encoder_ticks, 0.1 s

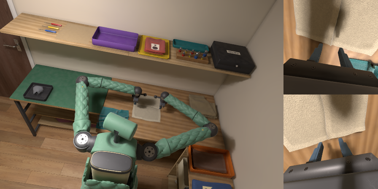R joints 114 67 -114 120 86 -76 -36, 696 -363 78, 22 0 -97, 97 -1 22, 47. L joints 102 21 -98 109 85 -82 -2, 698 -98 79, 22 -1 -97, -97 1 -22, 48. Torso joints 479. Base. Camera -565 -65 1547, 68 -4 -73, 9 -99 15
3350,2805,748,3418,3031,1186,1636,47,3203,2284,929,3289,3019,1120,2029,48,479,0,0,2048

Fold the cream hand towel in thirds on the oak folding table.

3369,2801,733,3416,3046,1182,1633,47,3205,2284,934,3287,3034,1114,2024,48,477,0,0,2048
